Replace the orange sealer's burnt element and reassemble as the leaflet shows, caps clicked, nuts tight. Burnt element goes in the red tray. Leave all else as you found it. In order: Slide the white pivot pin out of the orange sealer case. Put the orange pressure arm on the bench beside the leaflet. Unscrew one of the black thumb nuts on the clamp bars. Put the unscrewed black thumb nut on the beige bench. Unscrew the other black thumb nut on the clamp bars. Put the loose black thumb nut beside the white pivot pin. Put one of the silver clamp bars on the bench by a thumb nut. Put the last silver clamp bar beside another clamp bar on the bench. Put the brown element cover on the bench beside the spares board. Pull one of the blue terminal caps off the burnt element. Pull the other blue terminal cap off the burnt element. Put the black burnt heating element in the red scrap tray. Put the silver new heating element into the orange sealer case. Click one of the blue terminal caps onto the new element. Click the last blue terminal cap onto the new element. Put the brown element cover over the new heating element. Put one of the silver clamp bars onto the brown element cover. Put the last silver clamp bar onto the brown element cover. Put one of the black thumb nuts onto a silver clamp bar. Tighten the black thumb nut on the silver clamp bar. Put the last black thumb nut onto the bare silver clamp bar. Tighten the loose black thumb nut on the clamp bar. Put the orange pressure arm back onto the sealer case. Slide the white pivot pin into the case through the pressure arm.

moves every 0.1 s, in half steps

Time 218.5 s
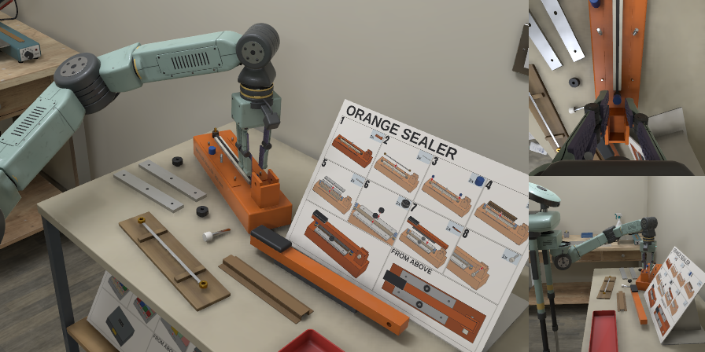C532 R496666532500600500591500541026e412633547

hold
R500500500
hold
hold
hold
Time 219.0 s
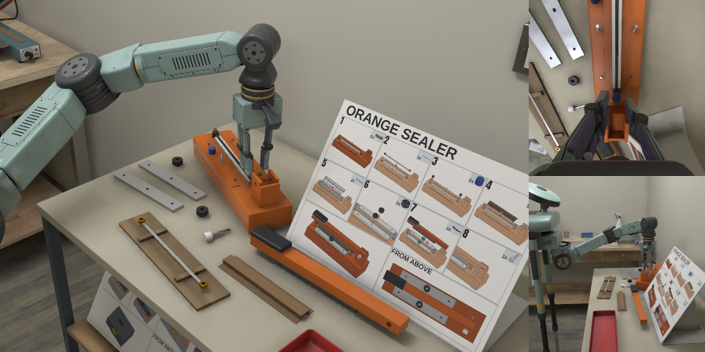C532 R496666532500600500591500541026e412633547

R500514500
R500528500
R500532502
R500524500
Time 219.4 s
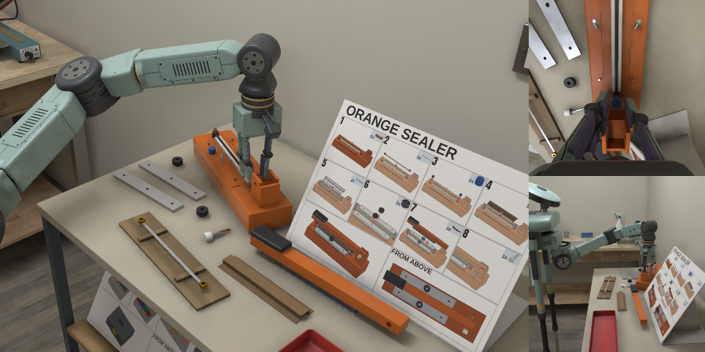C532 R497671532500600500591500541026e411635548

R500512500
R500504500
R500502500
R500502500500500500482
